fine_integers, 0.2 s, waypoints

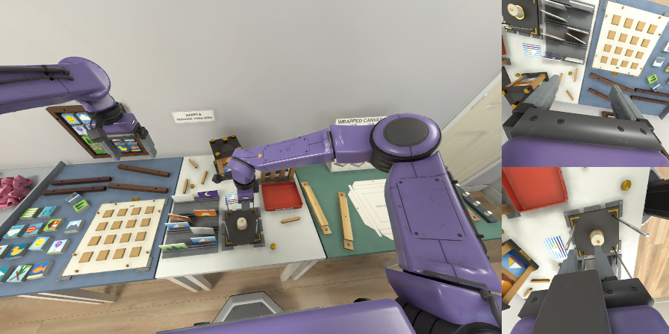R 452 -25 153, 1 0 -100, -100 2 -1, 36. L 541 300 351, 0 0 -100, 0 100 0, 94. Base. Camera 129 -9 701, 67 -8 -74, -11 -99 0
45228,-2478,15315,-21992,22328,-22,3551,54079,29992,35127,-3,-31414,3,9400,0,0,0

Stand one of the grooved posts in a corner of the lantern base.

48813,-4689,19701,-21893,22442,-34,3550,54090,29981,35130,-5,-31416,0,9400,-1,0,0
